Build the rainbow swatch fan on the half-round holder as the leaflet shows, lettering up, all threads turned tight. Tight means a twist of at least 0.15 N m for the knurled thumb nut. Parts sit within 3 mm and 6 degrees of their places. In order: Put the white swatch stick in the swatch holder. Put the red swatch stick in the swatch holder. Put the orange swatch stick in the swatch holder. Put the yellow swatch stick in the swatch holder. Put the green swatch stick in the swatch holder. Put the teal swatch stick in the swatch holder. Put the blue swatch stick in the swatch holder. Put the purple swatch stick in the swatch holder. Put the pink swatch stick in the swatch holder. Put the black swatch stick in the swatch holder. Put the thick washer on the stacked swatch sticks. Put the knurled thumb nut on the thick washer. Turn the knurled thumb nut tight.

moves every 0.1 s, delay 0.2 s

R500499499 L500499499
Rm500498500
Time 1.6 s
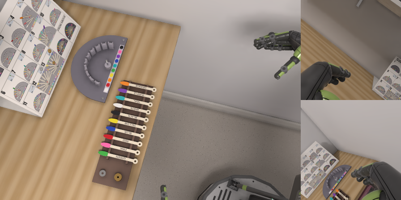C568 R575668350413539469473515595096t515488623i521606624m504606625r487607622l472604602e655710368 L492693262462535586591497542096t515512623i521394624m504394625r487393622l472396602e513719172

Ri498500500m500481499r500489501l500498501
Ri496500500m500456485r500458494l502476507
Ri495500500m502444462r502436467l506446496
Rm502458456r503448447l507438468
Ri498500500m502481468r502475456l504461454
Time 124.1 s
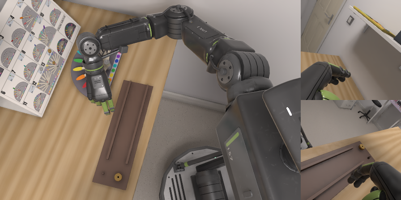C568 R458735344500600500522500402068t515504625i523587625m506587625r490540566l478539560e518691394 L457655226420535548551497586096t515512623i521394624m504394625r487393622l472396602e525681165

R510499434500491500500t500511500i500495500m500495500
R509499435500491501500t500501500i500499500m500499500
R509499435499491501500t500504499i500495499m500495499r500500499l501500499
R509500438499491500500t500504500i500499500m500498500r501500500l501500500
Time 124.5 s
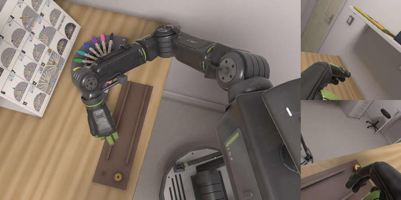C568 R462735315501600500535500406049t515513625i523576625m506577625r490540566l478539560e508700381 L457655226420535548551497586096t515512623i521394624m504394625r487393622l472396602e525681165

R509506445500492500500
R507516461500495500500i500499500m500499500r500500501
R505523478499497500500t500507499i500496499m500496499r499500499l500500499
R502523492t500501500i500501500m500501500r499500500l499500500
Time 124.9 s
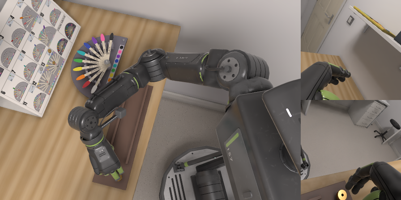C568 R465735291500600500546500411042t515517624i523573625m506574625r490540565l479539559e499706362 L457655226420535548551497586096t515512623i521394624m504394625r487393622l472396602e525681165

R501518500m500502501l500500501
Ri500503501r500500501l500500501
R501502501
hold
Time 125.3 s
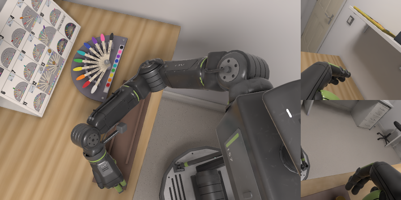C568 R467746283501600500550500413038t515521624i523574625m506574625r490540566l478539559e500709358 L457655226420535549551497586096t515512623i521394624m504394625r487393622l472396602e525681165

hold
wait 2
R501498502
hold
R501499501
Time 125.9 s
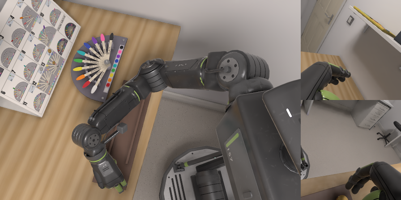C568 R467746283500600500549500413040t515520624i523575626m506575626r490540566l478539560e500709358 L457655226420535549551497586096t515512623i521394624m504394625r487393622l472396602e525681165

hold
hold
R501506500t500502500i500498500m500498500
R502512499t500505499i500497499m500497499r500500499l500500499
R502513499t500501500i500499500m500499500r501500500
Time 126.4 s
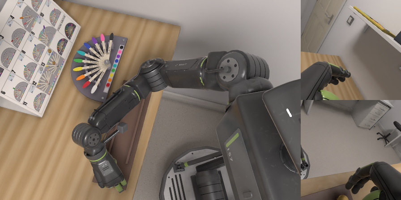C568 R467746283500600500549500413040t515520624i523575626m506575626r490540566l478539560e500709358 L457655226420535549551497586096t515512623i521394624m504394625r487393622l472396602e525681165

R502510500t500505500i500494500m500494500r501500500
R501506501t500501500i500499500m500499500r500500501l501500500
Rt500508499i500496499m500496499r499500499l501500499
Rt500504500i500495500m500495500r499500500l500500501
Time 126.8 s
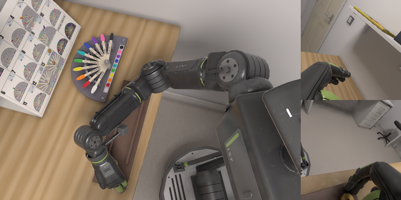C568 R467751283501600500549500413035t515522624i523572626m506572626r491540566l478539559e501711357 L457655226420535549551497586096t515512623i521394624m504394625r487393622l472396602e525681165

Ri500496500
Rt500503500i500497500m500496500l500500501
Rt499504500i500495500m500495500
Rm500495500
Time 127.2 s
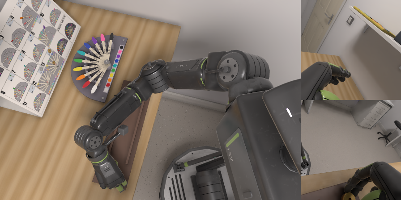C568 R467752283500600500549500413025t516527624i523566625m506567625r490540566l478539560e501711357 L457655226420535549551497586096t515512623i521394624m504394625r487393622l472396602e525681165

Rt500502500i500501500m500499500
Rt500510497i500498499m500496498r500500498l500500499
R501500501t501518494i499494497m499493496r500500497l501500497
Rt502522493i499491497m499490496
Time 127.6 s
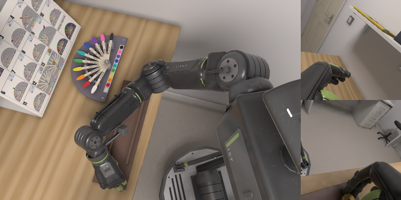C568 R467752283500600500549500413022t515527625i524564625m507564626r490540566l479539560e501711357 L457655226420535549551497586096t515512623i521394624m504394625r487393622l472396602e525681165

R501497500t502519494m499490496r500500497l501501497
R501487500t502519494i498490497m500489496r500500497l501501497
R500474502
R499463509t501519494r500500497l500500498
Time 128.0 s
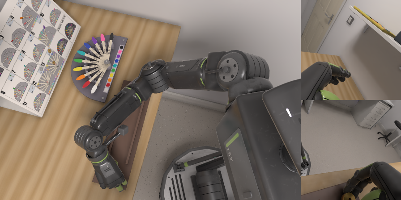C568 R467751283501600500549500413019t516530624i524564625m506564625r490540563l479540556e501711357 L457655226420535549551497586096t515512623i521394624m504394625r487393622l472396602e525681165

R497460519500501500500
R494471539500503500500r500501497l500500498
R491486557500505500500
R490495567500505500500
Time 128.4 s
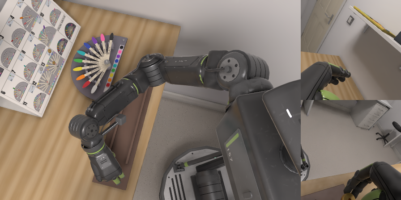C568 R466738287500600500549500413019t516530624i523564625m506563625r490540560l479540554e499706361 L457655226420535549551497586096t515512623i521394624m504394625r487393622l472396602e525681165

R489499570500504500500r500501498l500501498
R489500569500505499500
R489499568501505499500
R489499568501505500500r500501499l500501500
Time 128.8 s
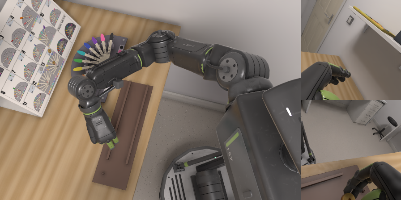C568 R461735318500600499542500409019t516530624i523563625m506563625r490541557l478541552e506700379 L457655226420535549551497586096t515512623i521394624m504394625r487393622l472396602e525681165

R489499568501505500500
R489499568501505500500
R489499567500504500500
R489499567500504500500
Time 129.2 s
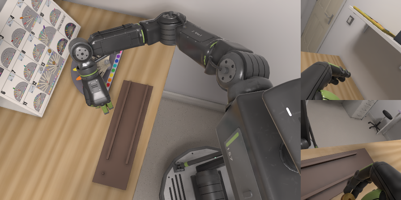C568 R455735348500600500534500406019t516530624i523563625m506563625r490542556l478542551e513692390 L457655226420535549551497586096t515512623i521394624m504394625r487393622l472396602e525681165

R489498566501505500500
R491499560502504500500
R492500550502503500500
R495502534501502500500
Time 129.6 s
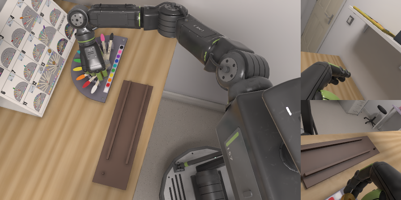C568 R450735377500600499528499404019t516530624i523563625m506563625r490542556l478542551e513686394 L457655226420535548551497586096t515512623i521394624m504394625r487393622l472396602e525681165

R497504520501502500500
R499503508
Rt500520494r499501500
hold
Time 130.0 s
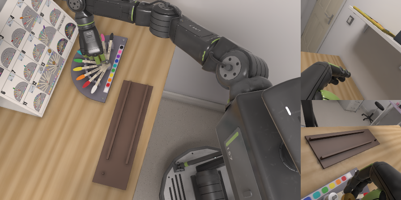C568 R447736391501600499524499403019t516530624i523563625m506563625r490542556l478542551e507683391 L457655226420535548551497586096t515512623i521394624m504394625r487393622l472396602e525681165

hold
hold
hold
hold
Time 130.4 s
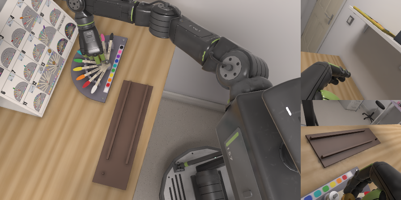C568 R447737391500600500524500403019t515530624i523563625m506564625r489543556l478542551e507683391 L457655226420535548551497586096t515512623i521394624m504394625r487393622l472396602e525681165

R501498498
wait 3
R507499499
R513500499
R514500499
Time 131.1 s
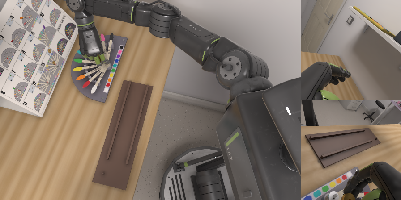C568 R447737391500600500524500403019t515530624i523563625m506564625r489543556l478542551e507683391 L457655226420535548551497586096t515512623i521394624m504394625r487393622l472396602e525681165

R512500499
R507501499
R503502499t501520493i499491498
R501503499
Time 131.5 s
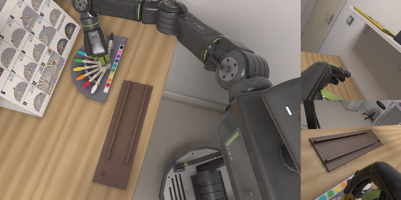C568 R452737391500600500524500403019t515530624i523563625m506564625r489543556l478542551e513684395 L457655226420535549551497586096t515512623i521394624m504394625r487393622l472396602e525681165

R501503499
R501504499
R501504499
Rt501518494
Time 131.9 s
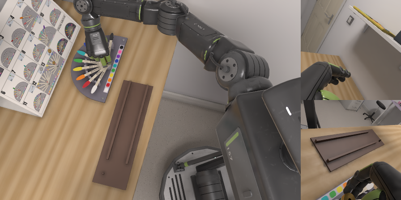C568 R452739391500600500524500403019t515530624i524563625m506564625r489543556l478542551e513685394 L457655226420535548551497586096t515512623i521394624m504394625r487393622l472396602e525681165

hold
R502499499
hold
Ri499493498m500490496
Rt501516495i499494498m500491496
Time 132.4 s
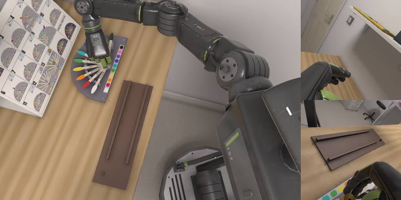C568 R452740391500600500524500403019t515530624i523563625m506564625r489543556l478542551e513685394 L457655226420535548551497586096t515512623i521394624m504394625r487393622l472396602e525681165

R501499499500505500500t501513496i499495498m500493497e504496504
R502499499500514500500t500511497i499496499e513496509
R502499500501529501500m499494498
R502499500501542501500t501511497e541477527
R502498499500546501500e540458529
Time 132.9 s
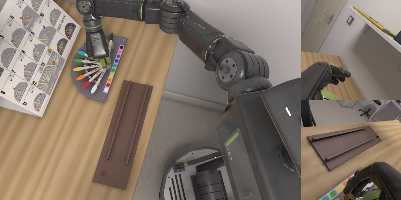C568 R452740390501600500515500401020t515529624i523563625m507564625r489543556l478542551e516684396 L457655226420535549551497586096t515512623i521394624m504394625r487393622l472396602e525681165

R502498499500546501500
R501498498500544501500
R501498497500544500500e504433505
R501499498500544500500
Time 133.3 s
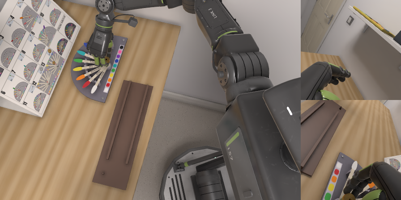C568 R453740390500600500452500412020t514530624i523564625m506564625r489543556l478542551e532669407 L457655226420535549551497586096t515512623i521394624m504394625r487393622l472396602e525681165

R502498500501542501500t503511497i500497499
R502498500501539501500
R501498498500537500500
R501498497500534500500t502511497i499494498m500492497
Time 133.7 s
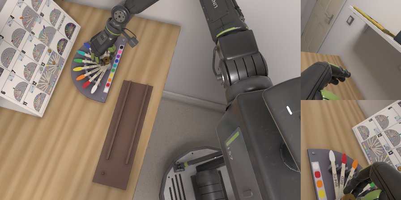C568 R452740390501600500409501458020t514529624i523563625m506564625r489543556l478542551e530644407 L457655226420535548551497586096t515512623i521394624m504394625r487393622l472396602e525681165

R501499497500532501500
R501499498501531500500t502512497
R502498498501528499500t502508498i499497499m500495498e449485445
R502499498501521500500t500502500i500499500m500499500e455492446
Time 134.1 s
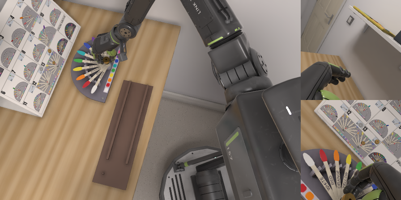C568 R452740390500600500400500503019t515530624i524563625m506564625r489543556l478542551e509625392 L457655226420535548551497586096t515512623i521394624m504394625r487393622l472396602e525681165

R501499498500513500500t500498500i500501500m500501500e468498457
R501498498500507500500t500496500i500503500m500503500
Rt501496500i500504500m500504500
Ri500504500
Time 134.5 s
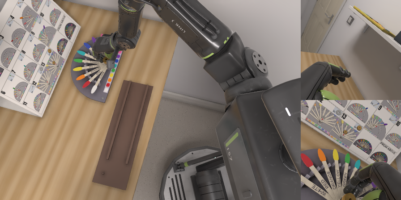C568 R452740390500600500408500540022t514529624i524564625m506566626r489543556l478542551e492621372 L457655226420535548551497586096t515512623i521394624m504394625r487393622l472396602e525681165

R501499500
Rr500499502l500500501
R500498500500499500500t500499500r500500504l501498505
R501498500500495500500r500499504l500499503
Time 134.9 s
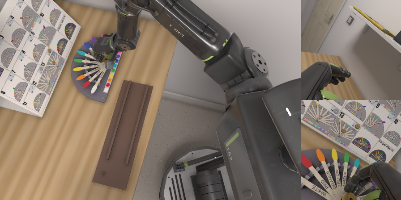C568 R452740390500600500409500542029t515525624i524569625m506570626r489543556l478542551e491621369 L457655226420535549551497586096t515512623i521394624m504394625r487393622l472396602e525681165

R501498501500490500500l501498505
R501499501500482500500i500501500r501497504l501499504
R501499501500473500500
R501498500499469500500r500499504
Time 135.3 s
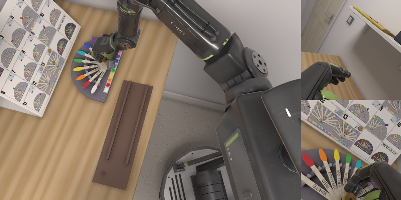C568 R452740390500600500406500535030t515524624i524569625m506570626r490542560l478540555e493621373 L457655226420535549551497586096t515512623i521394624m504394625r487393622l472396602e525681165

R502498500499471500500r500500502l500500501
R502498500500479501500r500500502l500500501
R501498502500486501500
R501498501500489500500e550541534
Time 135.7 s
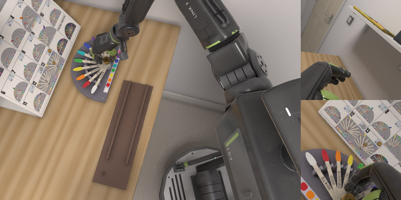C568 R452740390501600500400501494031t515524624i524570625m506570626r490540565l479539559e510625393 L457655226420535549551497586096t515512623i521394624m504394625r487393622l472396602e525681165

R501499499500489500500
R501499497500487500500
R500499496500487500500
R500499497500488500500
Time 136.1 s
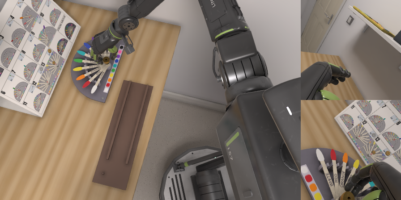C568 R453740391500600500403500475031t515524624i524570625m506570626r490540566l479539559e530641407 L457655226420535549551497586096t515512623i521394624m504394625r487393622l472396602e525681165

R501499499500488500500
R501498500500485500500
R501498500500474500500
R501498500499464501500
